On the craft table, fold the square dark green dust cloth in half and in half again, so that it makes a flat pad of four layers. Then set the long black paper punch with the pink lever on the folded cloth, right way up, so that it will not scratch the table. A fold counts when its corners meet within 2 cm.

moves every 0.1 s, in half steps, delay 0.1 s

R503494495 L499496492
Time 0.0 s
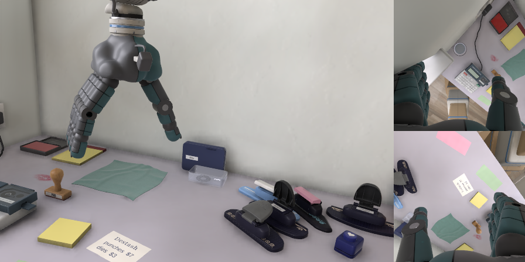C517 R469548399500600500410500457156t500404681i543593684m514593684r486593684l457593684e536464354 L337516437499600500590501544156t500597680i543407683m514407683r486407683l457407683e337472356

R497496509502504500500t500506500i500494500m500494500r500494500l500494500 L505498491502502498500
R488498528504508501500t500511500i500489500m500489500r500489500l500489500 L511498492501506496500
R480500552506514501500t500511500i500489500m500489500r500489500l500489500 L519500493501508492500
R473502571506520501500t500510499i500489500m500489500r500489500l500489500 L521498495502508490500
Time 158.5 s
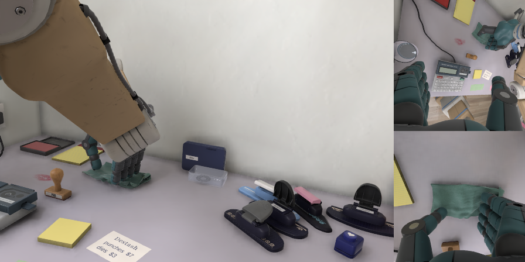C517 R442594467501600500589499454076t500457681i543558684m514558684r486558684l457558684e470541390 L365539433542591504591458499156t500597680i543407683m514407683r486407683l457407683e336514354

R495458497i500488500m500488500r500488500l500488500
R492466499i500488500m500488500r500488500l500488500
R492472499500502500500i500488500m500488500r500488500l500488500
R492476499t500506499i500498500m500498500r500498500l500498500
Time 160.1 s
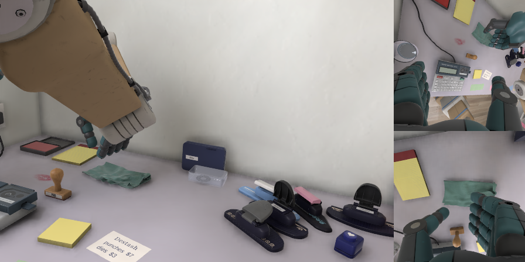C517 R439581468501600499588499453057t500458680i543540683m514540683r486540683l457540683e468537393 L365539432542591504591458499156t500597680i543407683m514407683r486407683l457407683e336514354

R520520497500498500500i500512500m500512500r500512500l500512500
R518522497
R518522497502498500500
R517522495502498500500
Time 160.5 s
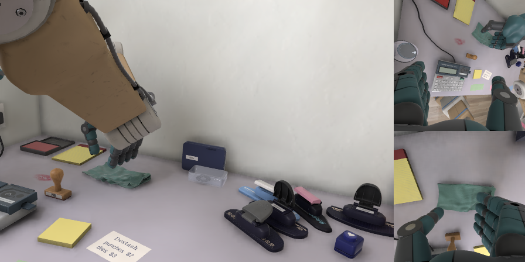C517 R443587468501600499589499454079t500446680i543552683m514552683r486552683l457552683e470538392 L365539432542591504591458499156t500597680i543407683m514407683r486407683l457407683e336514354

R517522495
R514520496
R510520496
R503520495
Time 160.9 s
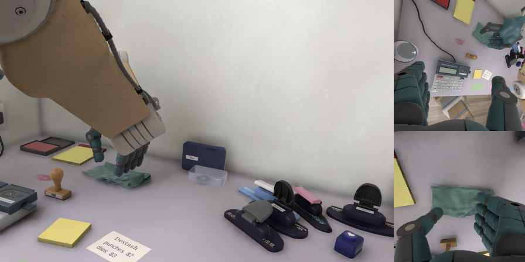C517 R446593468501600500589499454081t500445680i543552683m514552683r486552683l457552683e472540390 L365539432542591504591458499156t500597680i543407683m514407683r486407683l457407683e336514354

R499520496
R500518498
R499516496
R499508496
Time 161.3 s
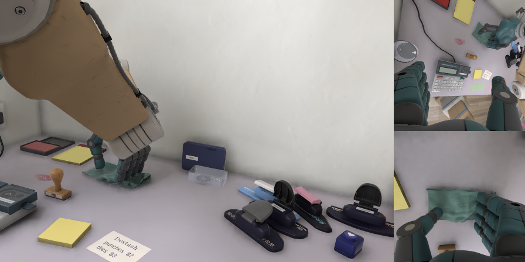C517 R446598468501600500589499454081t500445680i543552683m514552683r486552683l457552683e471542389 L365539432542591504591458499156t500597680i543407683m514407683r486407683l457407683e336514354

hold
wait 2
R499498496
R499502496
R499504496
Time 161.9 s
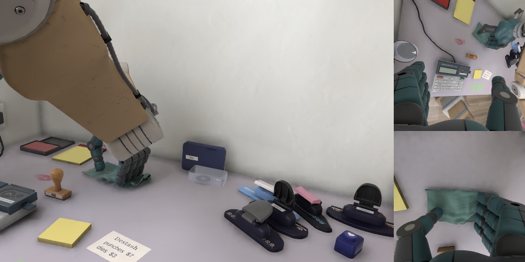C517 R446599468501600500589499454081t500445680i543552683m514552683r486552683l457552683e471542389 L365539432542591504591458499156t500597680i543407683m514407683r486407683l457407683e336514354

R499504496
R499502496
R499504496
Rt500499501
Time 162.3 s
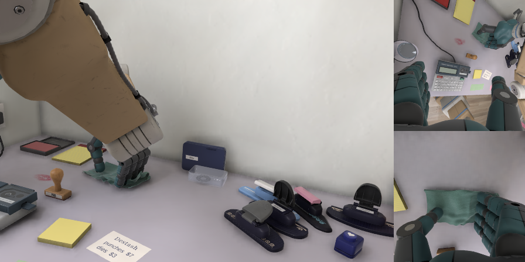C517 R446599468501600500589500454081t500445680i543552683m514552683r486552683l457552683e471542389 L365539432542591504591458499156t500597680i543407683m514407683r486407683l457407683e336514354

hold
Rt500498501
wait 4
R499502496500500500500
hold
